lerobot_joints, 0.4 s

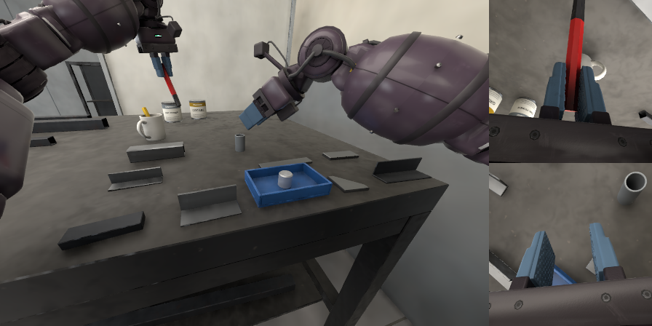R joints 127 30 -54 84 -83 64 -8, 681 224 138, -1 76 -65, 100 0 -1, 41. L joints 155 95 -88 68 -83 114 -102, 705 546 241, 11 3 -99, -95 31 -10, 14. Torso joints 80. Head 30 26. Camera 332 46 215, 78 45 -45, 50 -87 0
{"right_j1.pos": 127.1, "right_j2.pos": 29.8, "right_j3.pos": -53.7, "right_j4.pos": 84.1, "right_j5.pos": -83.3, "right_j6.pos": 64.2, "right_j7.pos": -7.7, "right_grip.pos": 43, "left_j1.pos": 154.8, "left_j2.pos": 95.2, "left_j3.pos": -88.0, "left_j4.pos": 68.5, "left_j5.pos": -82.6, "left_j6.pos": 114.0, "left_j7.pos": -102.0, "left_grip.pos": 15, "t1.pos": 80.5, "pan.pos": 29.9, "tilt.pos": 26.5}

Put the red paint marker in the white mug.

{"right_j1.pos": 127.0, "right_j2.pos": 29.8, "right_j3.pos": -53.7, "right_j4.pos": 84.2, "right_j5.pos": -83.3, "right_j6.pos": 64.2, "right_j7.pos": -7.7, "right_grip.pos": 43, "left_j1.pos": 156.4, "left_j2.pos": 95.3, "left_j3.pos": -88.4, "left_j4.pos": 66.1, "left_j5.pos": -101.6, "left_j6.pos": 109.9, "left_j7.pos": -118.1, "left_grip.pos": 0, "t1.pos": 80.5, "pan.pos": 29.9, "tilt.pos": 26.5}
